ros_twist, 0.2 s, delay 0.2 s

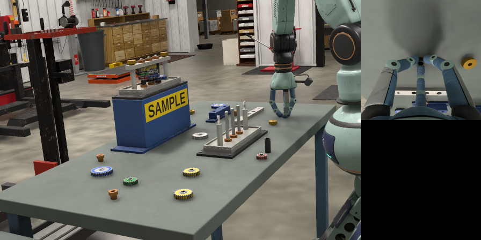R 167 -253 16, 1 0 -100, 81 59 1, 13, tips 0 -14 148, 13 7 148, -12 7 148. Base. Camera 314 1521 438, 12 -96 -23, -99 -11 -8

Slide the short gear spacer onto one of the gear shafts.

twist: {linear: {x: 0.001, y: 0.000, z: 0.000}, angular: {x: 0.00, y: 0.02, z: 0.00}}
gripper: {position: 0.000}
thumb: {thumb_x: 0.000, thumb_y: 0.012, thumb_z: -0.008}
index: {index_x: -0.014, index_y: -0.008, index_z: -0.011}
middle: {middle_x: 0.013, middle_y: -0.008, middle_z: -0.011}
cmd_vel: {linear: {x: 0.000, y: 0.000}, angular: {z: 0.00}}
